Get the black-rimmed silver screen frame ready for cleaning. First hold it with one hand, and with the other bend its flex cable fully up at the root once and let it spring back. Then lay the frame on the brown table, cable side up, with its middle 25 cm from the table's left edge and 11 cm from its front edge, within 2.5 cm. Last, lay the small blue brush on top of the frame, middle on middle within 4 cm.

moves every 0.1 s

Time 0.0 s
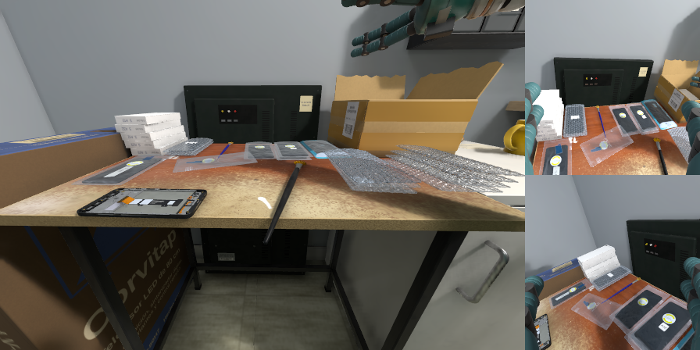C523 R546471350415509552553521582126t500425646i512574647m488574647e627500260 L448440302529520594596492472126t500575645i512426647m488426647e385479217

Rt500501500i500499500m500499500 Lt500499500i500501500m500501500
R497501502498500500500t500509500i500491500m500491500 L500502500499500499500t500491500i500509500m500509500
R492502505496501499500t500512500i500488500m500488500 L499506499498500498500t500488500i500512500m500512500
R484503510492502497500t500511500i500489500m500489500 L498511499496499497500t500489500i500511500m500511500
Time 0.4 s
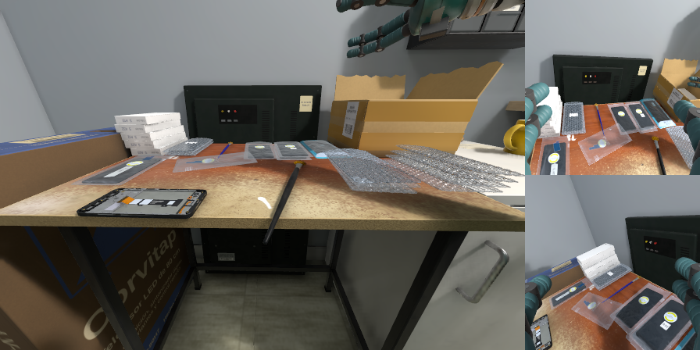C523 R545471351415510552553523581116t500433646i512566647m488566647e628497262 L448441302530521593595491472117t500568646i512434647m488434647e385479216

R474505514488502496500t500508499i500490499m500490499 L496517498494499496500t500491500i500511500m500511500
R466507518483503495500t500507500i500489500m500489500 L496523497492499494500t500493500i500511500m500511500
R460510521480504495500t500506500i500489500m500489500 L495528496490499493500t500494500i500511500m500511500
R457511520479505495500t500506500i500488500m500488500e488419552 L495529496489499493500t500494500i500511500m500511500
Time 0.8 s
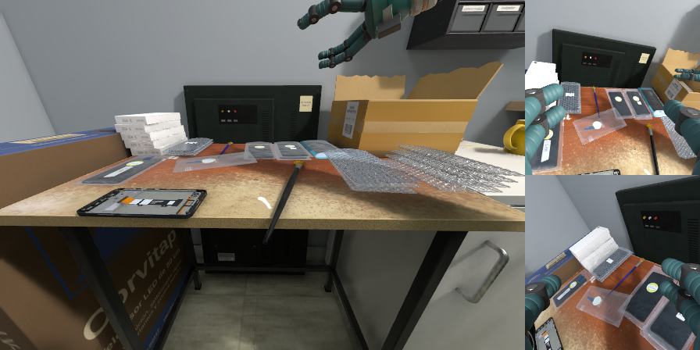C523 R529475359420532550559540570092t500443646i512552647m488552647e631468277 L446452301530530590594478476091t500557646i512448647m488448647e385484213

R456512516478506496500t500507500i500489500m500489500e478439554 L495529497489498493500t500494500i500511500m500511500
R456513512478508497500t500508500i500490500m500490500e474467555 L495528497490498493500t500493500i500511500m500511500
R457514508478510498500t500508500i500495500m500495500e472491555 L495528497490498493500t500492500i500511500m500511500
R458514504477512498500t500508500i500496500m500496500e469504555 L495529497490498493500t500491500i500512500m500512500
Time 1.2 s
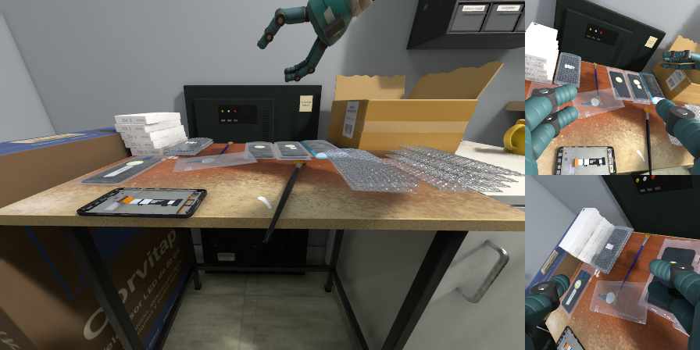C523 R510481364427551545568556547073t500452646i512542647m488542647e620451300 L444464299532540586592465483071t500549646i512461647m488461647e385489210

R458516498475514497500t500509500e464503553 L495530497489497493500t500491500i500512500m500512500
R458518491475516497500t500502500i500495500m500495500 L495531496489496493500t500491500i500512500m500512500
R460520483475518497500t500498500i500499500m500499500 L495531496489496493500t500491500i500513500m500513500
R464520477475519497500t500501500i500499500m500499500 L495530496489496494500t500489500i500513500m500513500
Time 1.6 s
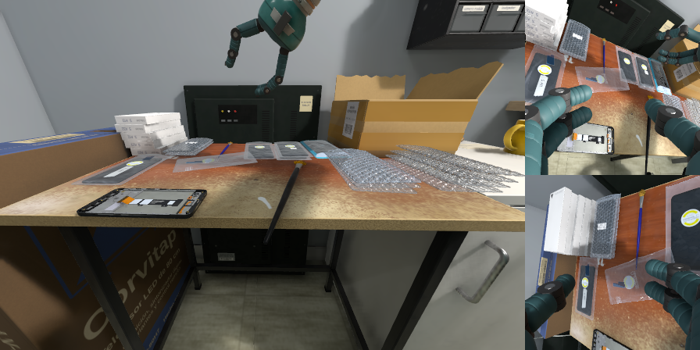C523 R492490358440570538578563507066t500455646i512538647m488538647e603450321 L442478298532550580588453494046t500538646i512475647m488475647e385494206

R468520472476520497500t500515498i500491499m500491499 L495529497489496494500t500488500i500506500m500506500
R471520467477521496500t500504500i500501500m500501500 L495528497489496494500t500487500i500505500m500505500
R475521462478522496500t500501500 L495527496489496494500t500487499
R479521460480524496500 L496527496488495494500t500494498i500506498m500506498
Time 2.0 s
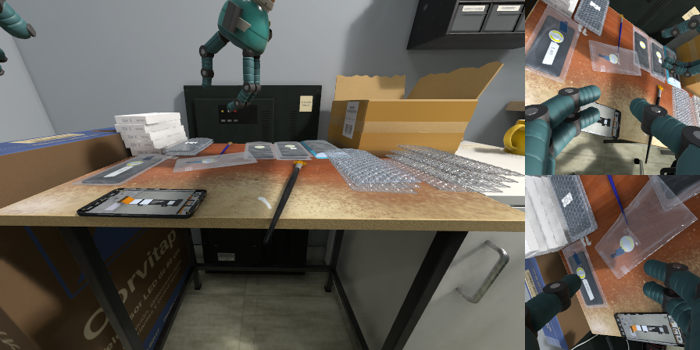C523 R481499343455585528576553462060t500461646i512538647m488538647e583445332 L440491296532560573583445508025t500523646i512481647m488481647e386498203

R483521459481525495500 L496526497488495494500t500499500i500501500m500501500
R485520458481525494500e455495512 L496524498489495495500t500496499i500503499m500503499
R487520458483525494500e457498510 L496523498489494495500t500486496i500509497m500509497
R490520460484526494500e456499506 L497521498489494495500t500499500i500499500m500499500
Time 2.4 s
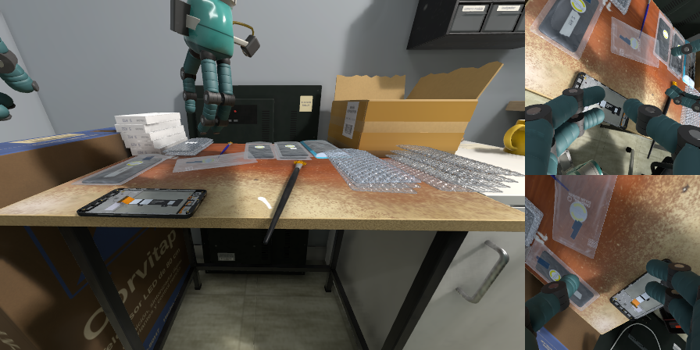C523 R475507327470593520561535429062t500460646i512539647m488539647e564443337 L438500295532568566578442523016t500519644i512485646m488485646e386500203

R492518463486527493500e459499504 L497518498489494495500t500500501
R494518467487528492500 L497517498489494496500
R496517472488528492500 L497514499489493496500
R497515477489527492500 L498512499489493496500
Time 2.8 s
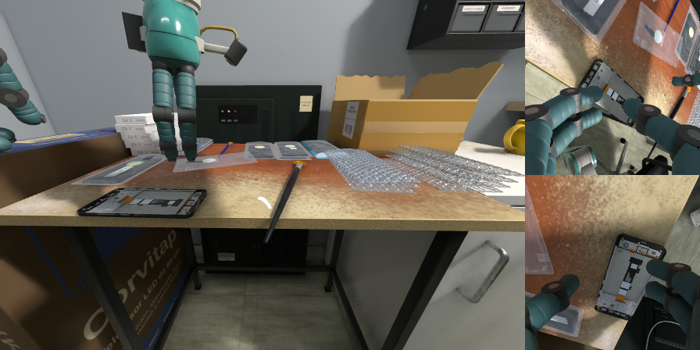C523 R473516311489599508525510404062t500460646i512539647m488539647e547443338 L437508294531577556570442542019t500519645i512483646m488483646e387501204

R498513483491524493500 L499510499489493496500
R498511488493520493500e484507501 L499508500490493497500
R499507493496514495500e488509501 L499506500491494498500
R500504497498509497500e493508501 L500504500492495498500
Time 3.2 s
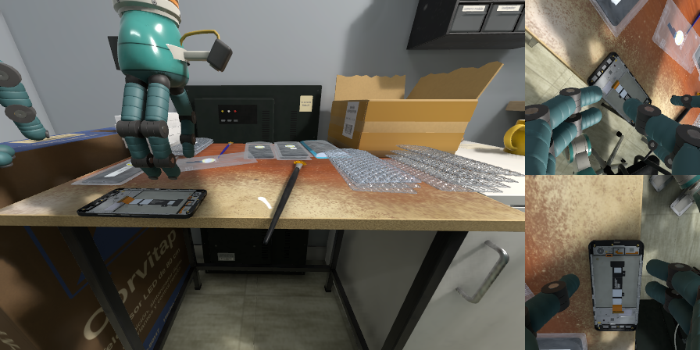C523 R473520306499600501499501400062t500460646i512539647m488539647e539445338 L436512294530583547562446556019t500519645i512482646m488482646e388500208

R500502499499504499500 L500502500494496498500
L500501500497498499500
hold
hold
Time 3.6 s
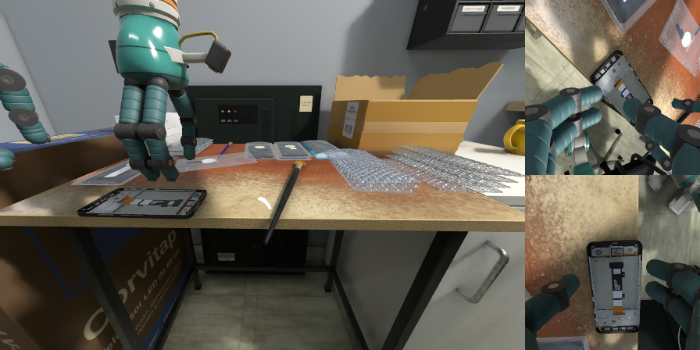C523 R473521306500600500497500400062t500460646i512539647m488539647e538446338 L436512294530584545560447560019t500519645i512482646m488482646e388499210

R503495504e505494499 L500500500500500500500
R507489508e512488498
R513480514 L500500500
R518474519
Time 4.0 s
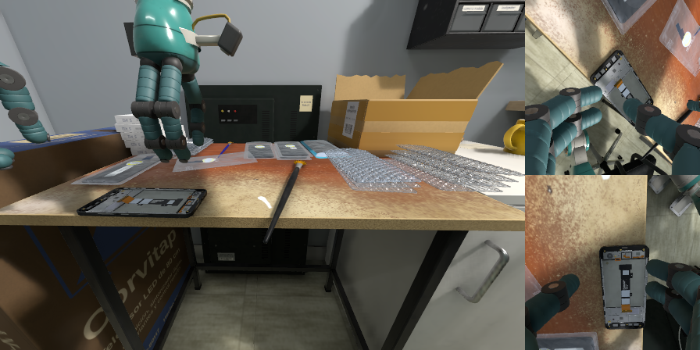C523 R477514311499600500497500400062t500460646i512539647m488539647e543442338 L436512294530584545560447560019t500519645i512482646m488482646e388499210

R520471522
R519472521
R514478516
R509486510
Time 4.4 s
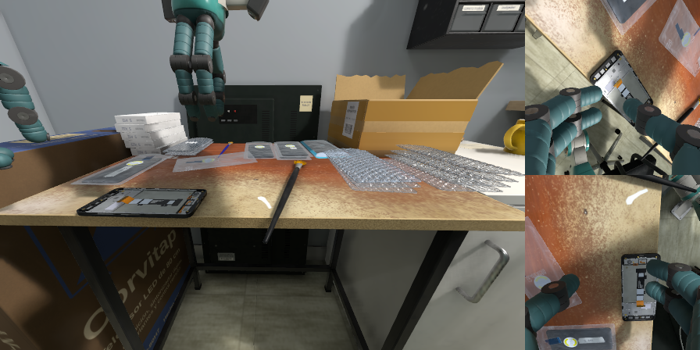C523 R484504319499600500497500400062t500460646i512539647m488539647e555440337 L436512294530584545560447560019t500519645i512482646m488482646e388499210

R505494505
R501498502
hold
hold
hold
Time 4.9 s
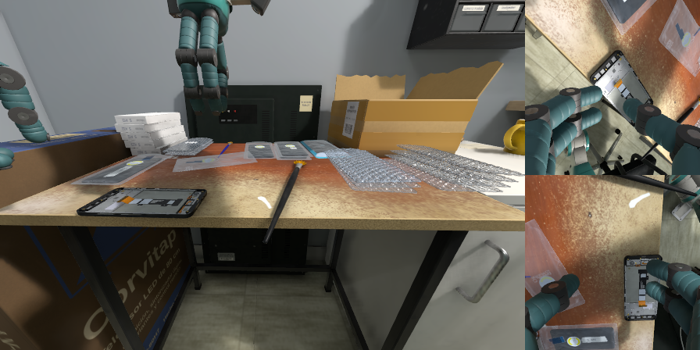C523 R484503319500600500497500400062t500460646i512539647m488539647e557439337 L436512294530584545560447560019t500519645i512482646m488482646e388499210

R500500500
R501499501500501500500
R503499504
R504498506501502500500
R505498507502503499500
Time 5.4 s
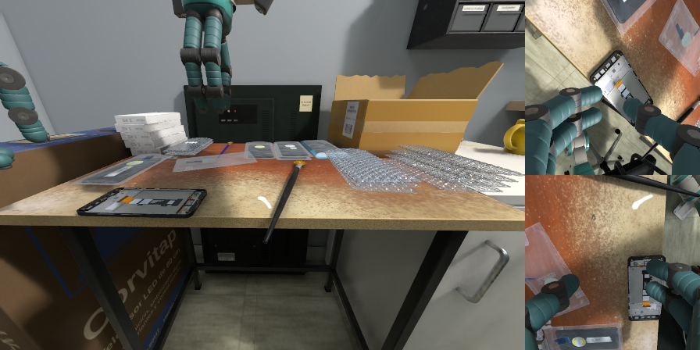C523 R486502321500600501495501400062t500460646i512539647m488539647e558439337 L436512294530584545560447560019t500519645i512482646m488482646e388499210

R506497509503503499500
R507496511503504500500e509494497
R509496512503505500500e510491495
R510495513504505500500e512494496
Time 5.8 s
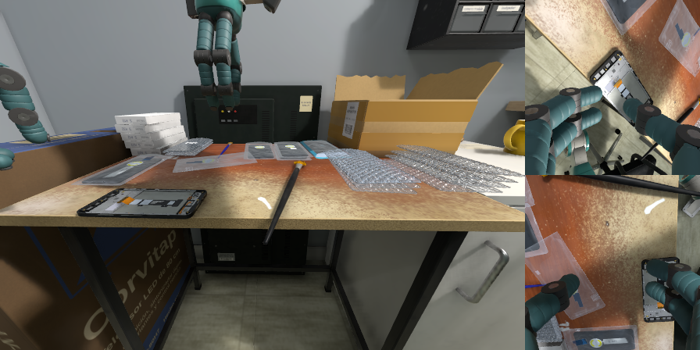C523 R489501326500600506489506401062t500460646i512539647m488539647e562437336 L436512294530584545560447560019t500519645i512482646m488482646e388499210

R512495514504506501500e514495495
R513495515503507501500e515496495
R514495515503507501500e516499496
R515495516503507501500e516499495
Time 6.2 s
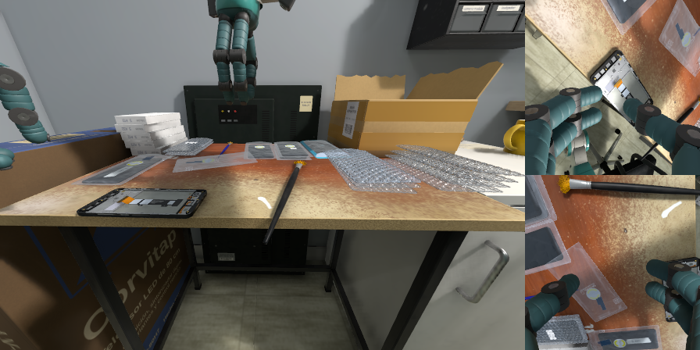C523 R494499332500599510480510403062t500460646i512539647m488539647e568436334 L436512294530584545560447560019t500519645i512482646m488482646e388499210

R515495516503508501500e517499495
R516496516502508501500e518501495
R517497515502508502500e519503495
R517499514501509503500e520505495
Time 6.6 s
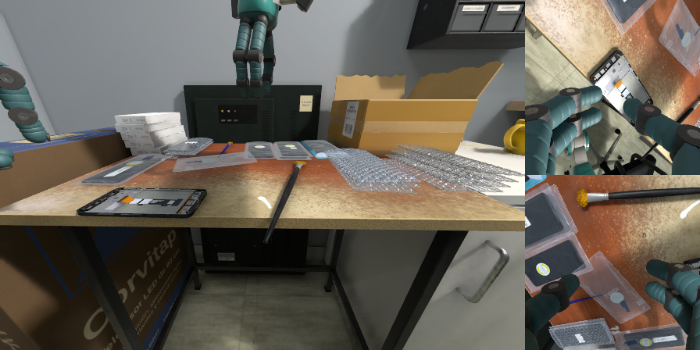C523 R502497340498599514467512407062t500460646i512539647m488539647e576436332 L436512294530584545560447560019t500519645i512482646m488482646e388499210

R516500512500509503500e519507496
R515502510499508503500e517512498
R513504509499507503500e517513498
R511506508498507503500e515515499
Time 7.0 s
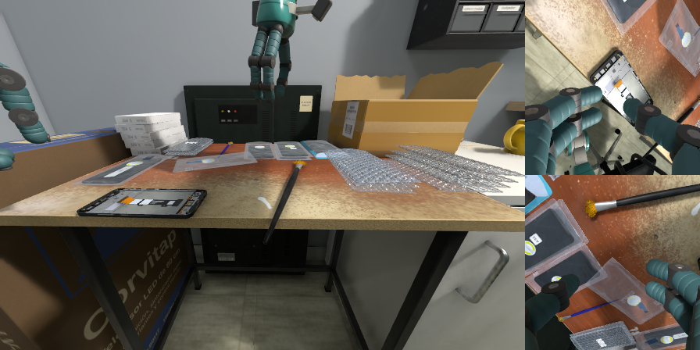C523 R508498344495599512455509411062t500460646i512539647m488539647e584441330 L436512294530584545560447560019t500519645i512482646m488482646e388499210

R508507506497507504500e513517501
R506510503496506504500e511519502
R503512500496505504500e508520503
R499513498495503504500e505522505
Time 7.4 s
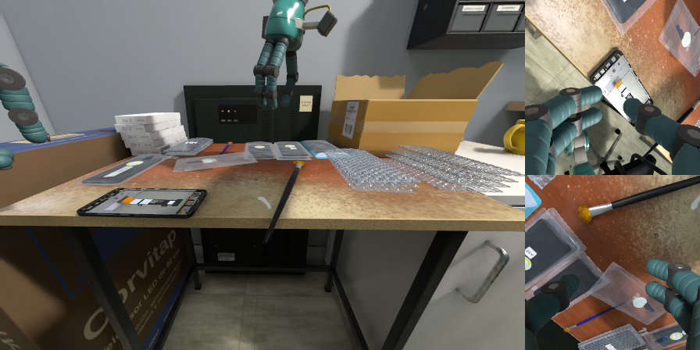C523 R510502345490599508448501415062t500460646i512539647m488539647e589449331 L436512294530584545560447560019t500519645i512482646m488482646e388499210

R495513496495502504500e500524507
R491514494494501504500e497524508
R488514491494500503500e495523509
R485513489494498503500e490521510
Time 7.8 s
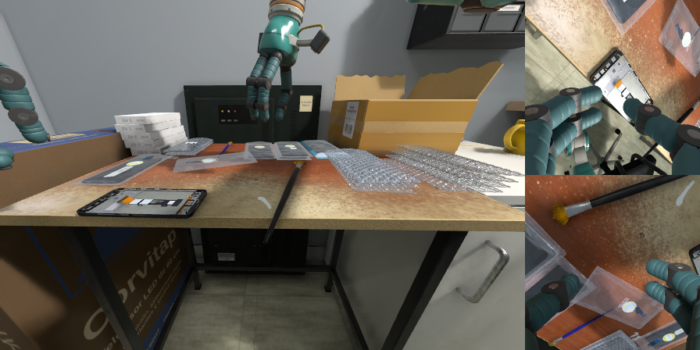C523 R505508341484599498448490415062t500460646i512539647m488539647e589459334 L436512294530584545560447560019t500519645i512482646m488482646e388499210

R482512487495497503500e486521511
R479511485495496502500e484519512
R478510483495495502500e479518512
R477509481496494501500e478515512
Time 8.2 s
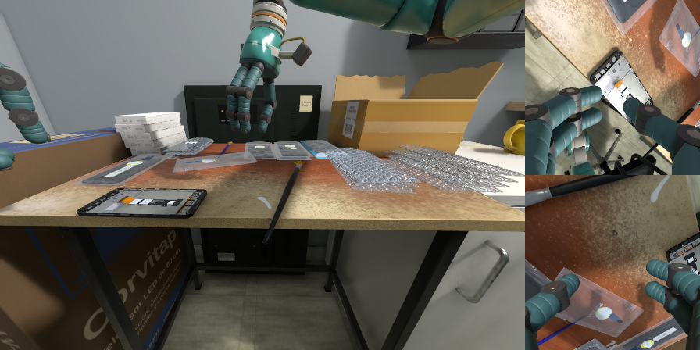C523 R496513334482598490454482413062t500460646i512539647m488539647e582468339 L436512294530584545560447560019t500519645i512482646m488482646e388499210

R477508480497493501500e477511511
R477506480498492501500e475507510
R478505479498492500500e473506510
R479503479499492499500e472504510
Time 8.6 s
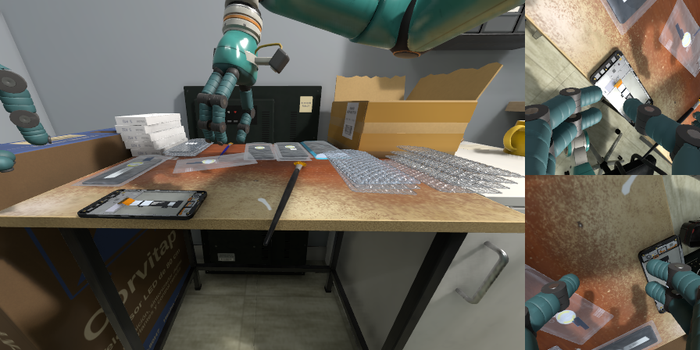C523 R487516325484598485464480409062t500460646i512539647m488539647e571472344 L436513294530584545560447560019t500519645i512482646m488482646e388499209

R480502479500491499500e472501509
R482501480501491498500e470495507
R484501481502492498500e472494506
R486500482502492498500e475494505
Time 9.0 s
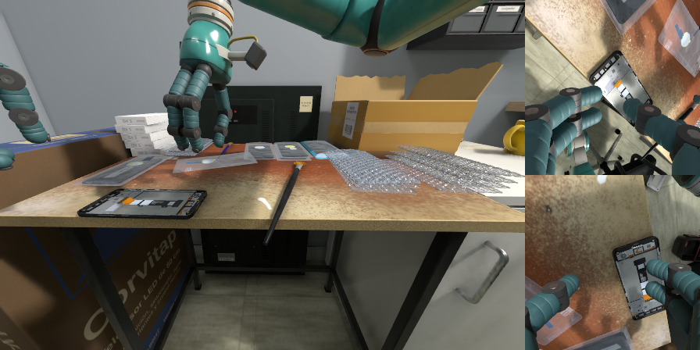C523 R479517317489598485475483405062t500460646i512539647m488539647e558471347 L436513294530584545560447560019t500519645i512482646m488482646e388499210

R488501483503492498500e476493504
R490499486504493498500e475491502
R491500487504494497500e477490502
R493499488504494497500e479488501
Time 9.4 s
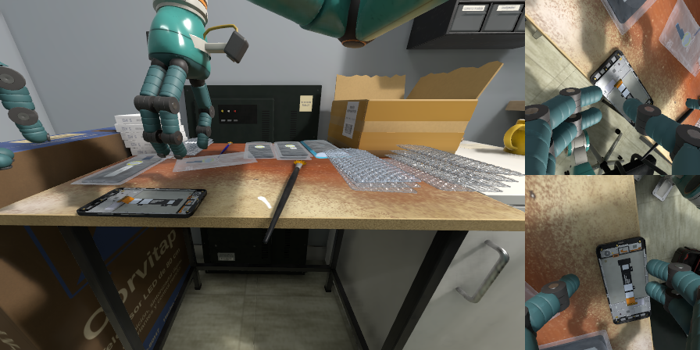C523 R475516311493599489484488402062t500460646i512539647m488539647e547467349 L436512294530584545560447560019t500519645i512482646m488482646e388499210

R494499490504494498500e482489500
R495499492504495498500e483489499
R496500493504496498500e485490499
R497500494503496498500e488490499
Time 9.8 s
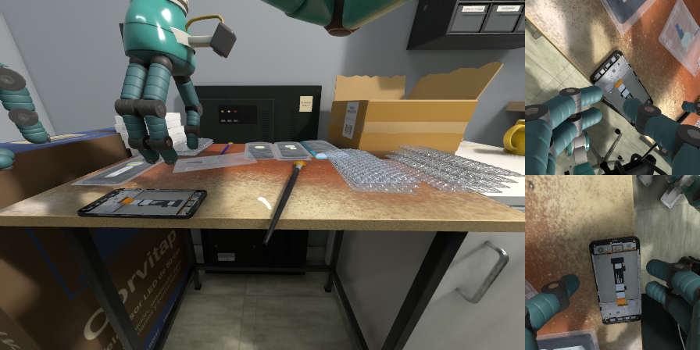C523 R473516307498600496492496400062t500460646i512539647m488539647e539463348 L436512294530584545560447560019t500519645i512482646m488482646e388499210

R498499496503497498500e488491498
R498499497503497499500e492493499
R498499497502498499500
R499500498501499499500
